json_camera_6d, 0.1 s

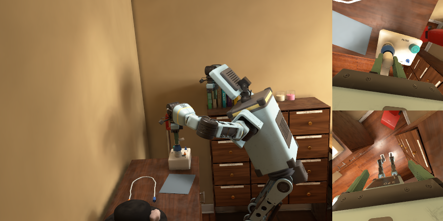R 334 -78 2226, 10 96 25, 42 -27 87, 110. L 66 187 1894, 10 96 24, 11 -25 96, 27. Base. Camera 837, -10 -96 -25
{"right": {"position": [0.334, -0.078, 2.226], "rotation": [-0.901, -0.022, 0.434, 0.423, -0.268, 0.865], "gripper": 0.110}, "left": {"position": [0.066, 0.187, 1.894], "rotation": [-0.989, 0.072, 0.128, 0.106, -0.255, 0.961], "gripper": 0.027}, "base": [0.000, 0.000, 0.000]}

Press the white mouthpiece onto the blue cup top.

{"right": {"position": [0.334, -0.078, 2.226], "rotation": [-0.901, -0.022, 0.434, 0.423, -0.268, 0.865], "gripper": 0.110}, "left": {"position": [0.066, 0.191, 1.895], "rotation": [-0.989, 0.074, 0.128, 0.105, -0.255, 0.961], "gripper": 0.021}, "base": [0.000, 0.000, 0.000]}
